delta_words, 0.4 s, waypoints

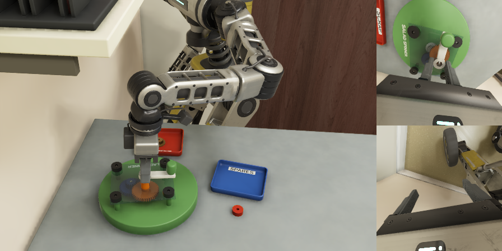R -88 1073 1535, 0 100 0, 45 0 -89, 110. L -93 588 653, -7 100 -1, 12 0 -99, 28. Base. Camera 1532, 0 58 82, 100 0 0

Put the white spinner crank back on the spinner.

R left 1 near 1 tipaway 0 L down 1 close 28 B500500500
